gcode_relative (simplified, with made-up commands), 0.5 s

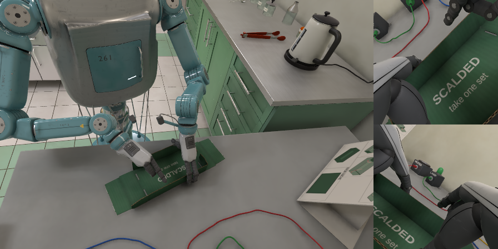R 520 -49 57, 37 32 -87, 89 14 43, 71, tips 15 -12 123, 15 104 124, 6 44 74. L 516 65 23, -17 -5 -98, -98 15 16, 96, tips 15 37 105, 21 -129 107, 4 -130 109. Base. Camera 824 -227 695, -50 46 -74, 55 82 14

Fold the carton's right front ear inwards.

T1 G91 G1 X2.1 Y4.4 Z31.5 A-1.4 B4.6 C3.4 S71.5
T1 M100 (thumb) 0.9 0.4 0.1
T2 M100 (thumb) -0.4 0.0 1.1
